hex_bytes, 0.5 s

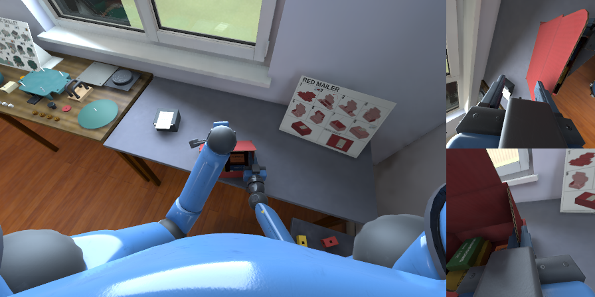R 133 763 414, -2 14 99, 100 2 1, 6. L -7 581 405, -2 78 62, 4 62 -78, 64. Base. Head -2 59. Camera 867, 0 86 51, 100 0 0

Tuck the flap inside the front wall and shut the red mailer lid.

800800800800800800FC4813AD39366BD7EE81C526800800800800800
